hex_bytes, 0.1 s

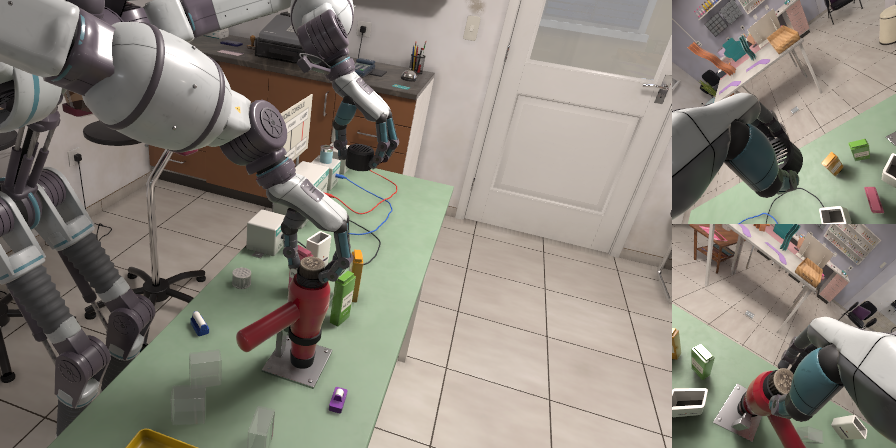R 20 510 777, 0 100 0, 96 0 -29, 41, tips 21 22 153, 30 85 155, 6 82 155. L 98 413 1067, 0 100 0, -95 0 32, 49, tips 22 -23 153, 30 -91 154, 6 -93 154. Camera 740, 5 48 88, 99 -11 0

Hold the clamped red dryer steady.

800800800800800800CE78008008008007F27FE7FF7E8804800800800800800800B60800800800800800800800800800
